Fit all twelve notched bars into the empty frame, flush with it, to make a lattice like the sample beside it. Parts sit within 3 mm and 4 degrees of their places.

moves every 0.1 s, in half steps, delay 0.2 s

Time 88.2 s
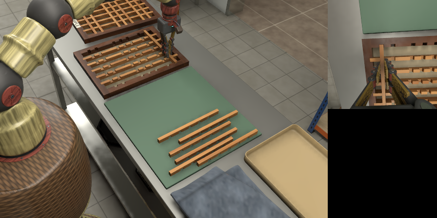C548 R515758564500600497416499446011e471637487

hold
R504506502499500502510
R504506502500500500507
hold
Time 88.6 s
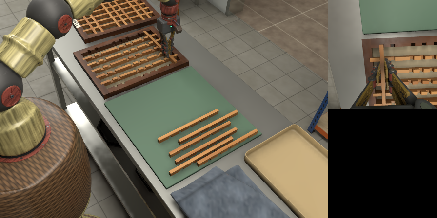C548 R515758564501600497416499446011e471638487

hold
hold
hold
R501504498
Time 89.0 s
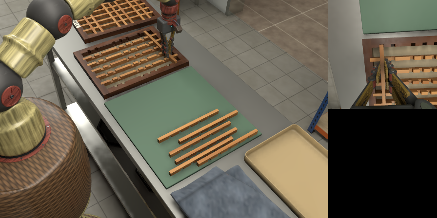C548 R515758564501600497416500446015e471637487

R501484498
R503460495
R506436476500508500500
R507430449499518502500
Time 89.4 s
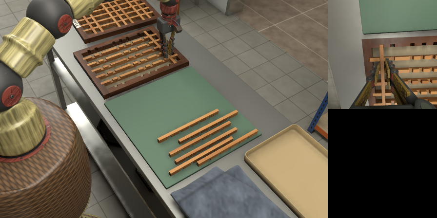C548 R515755564501600497416500446018e470633487

R508444430499526502500
R509468419499534502500
R509488414499538502500
R510494413499538502500
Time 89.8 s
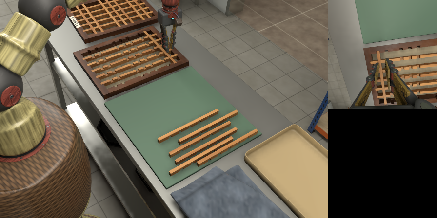C548 R516742552501600498409500459018e470615478

R508500412497538501500
R508502412497538501500
R508504412499538502500
R508502412499538502500
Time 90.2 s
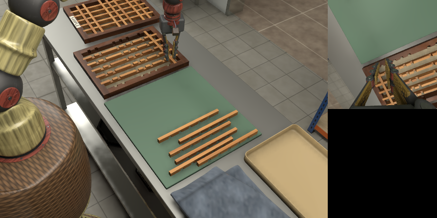C548 R517740530500600498400500491018e472604469

R509504410499536502500
R508504412500536500500
R508504412500538500500
R508504412499538502500
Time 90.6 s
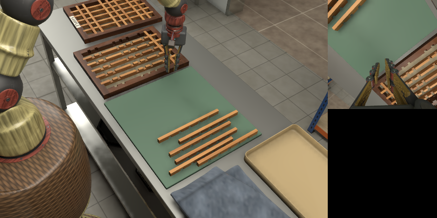C548 R518740513499600498401499515018e474597459

R508504412499538502500
R508504412500538500500
R508504412500536500500
R508506412498536499500
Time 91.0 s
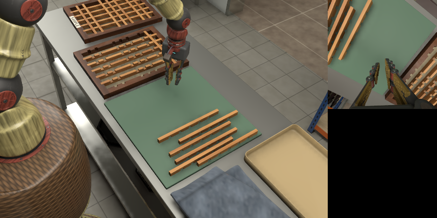C548 R520740491499600500411499546018e476591448

R510506413498538499500
R508508412500538500500
R508512412500538500500
R510516413498536499500
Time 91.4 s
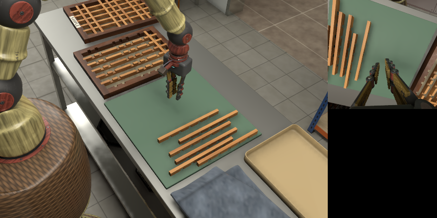C548 R521740474500600500425500566018e477587438

R507524418497528501500
R506532429497518501500
R507536456
R504534480
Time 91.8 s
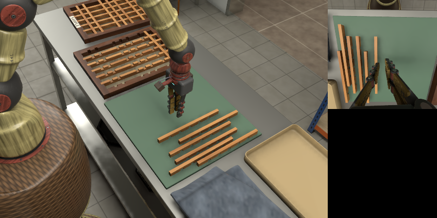C548 R522744456500600501443499582018e481587430

R505520496500500500500
Re489484517
hold
R503504499
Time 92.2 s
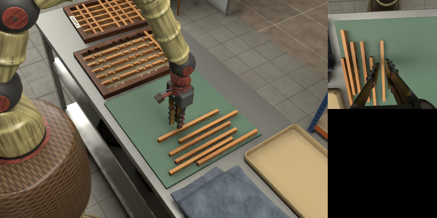C548 R522749452500600501445499583018e483590429

hold
hold
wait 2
R496524495
R489544492
